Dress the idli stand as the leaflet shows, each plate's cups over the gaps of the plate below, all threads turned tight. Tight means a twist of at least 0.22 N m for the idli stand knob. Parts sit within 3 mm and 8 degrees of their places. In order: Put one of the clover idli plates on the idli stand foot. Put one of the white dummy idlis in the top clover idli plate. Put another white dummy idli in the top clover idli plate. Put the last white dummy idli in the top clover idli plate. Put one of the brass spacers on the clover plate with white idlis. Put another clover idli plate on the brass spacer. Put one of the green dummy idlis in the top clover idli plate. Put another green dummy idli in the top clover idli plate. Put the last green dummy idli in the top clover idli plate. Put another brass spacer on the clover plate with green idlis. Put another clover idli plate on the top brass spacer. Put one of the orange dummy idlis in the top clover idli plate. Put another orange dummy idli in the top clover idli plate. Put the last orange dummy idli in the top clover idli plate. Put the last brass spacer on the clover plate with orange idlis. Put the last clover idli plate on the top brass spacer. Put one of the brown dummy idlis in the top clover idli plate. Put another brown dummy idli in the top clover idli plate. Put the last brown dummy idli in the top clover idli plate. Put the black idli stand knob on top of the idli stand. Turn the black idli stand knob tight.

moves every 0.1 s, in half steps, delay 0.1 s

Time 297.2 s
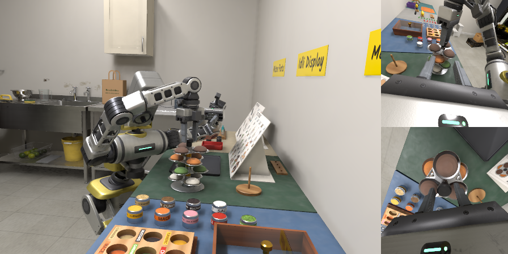C510 R501564530500600500571500570046e437534508 L518552571463527411408500538044e535581678

hold
R500502500500500500460
R500502500500500500460
R500500500500500500462
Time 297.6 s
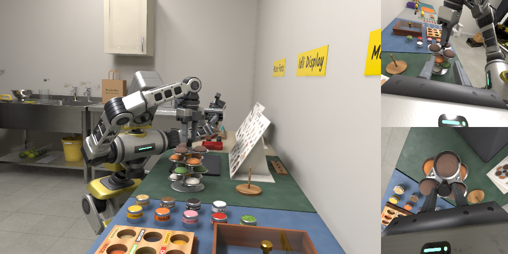C510 R501564530500600500570500571033e437534508 L518552571463527411408500538044e535580678

hold
R500500500500504500500
R500500500500538500500
R500500500500578500500
R500500500500600500500e488478515
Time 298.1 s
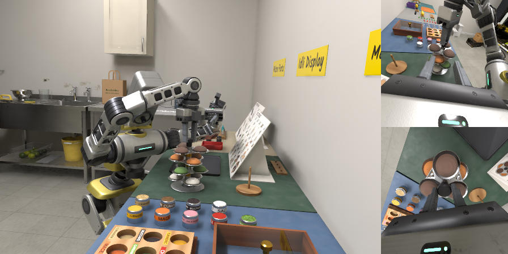C510 R501564530500600500583500556033e436533509 L518552571463527411408500538044e535580678

R500500500500606500500
R500500500500608500500
R500500500500606500500e490480522
R500500500500606500500
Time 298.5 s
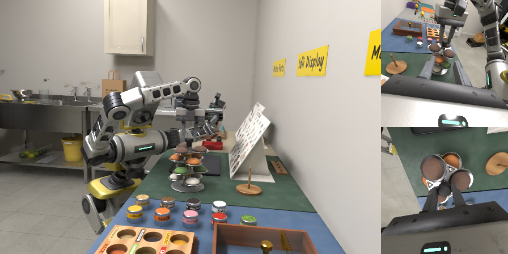C510 R501564530500600500599500489033e434530512 L518552571463527411408500538044e535580678

R500500500500606500500
R500500500500606500500e491480525
R502500501500608500500
R502502501500608500500
